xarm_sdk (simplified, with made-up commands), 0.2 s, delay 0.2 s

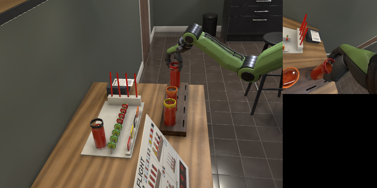R 605 -384 1055, -5 -9 -100, 84 -55 1, 44, tips 16 16 124, 25 75 125, 6 75 125, -10 43 56. Base. Camera 384 737 1644, 29 -79 -55, -95 -30 -6
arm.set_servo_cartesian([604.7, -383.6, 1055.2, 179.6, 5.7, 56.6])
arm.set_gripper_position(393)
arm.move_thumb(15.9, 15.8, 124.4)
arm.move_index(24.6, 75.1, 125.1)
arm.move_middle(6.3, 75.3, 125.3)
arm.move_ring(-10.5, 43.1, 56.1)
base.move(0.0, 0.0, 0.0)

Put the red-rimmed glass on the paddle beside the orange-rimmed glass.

arm.set_servo_cartesian([608.8, -381.9, 1054.5, 179.8, 5.9, 56.6])
arm.set_gripper_position(261)
arm.move_thumb(17.1, 36.9, 120.3)
arm.move_index(23.1, 63.9, 123.0)
arm.move_middle(6.1, 65.6, 122.8)
arm.move_ring(-10.4, 42.3, 56.8)
base.move(0.1, 0.0, -0.1)
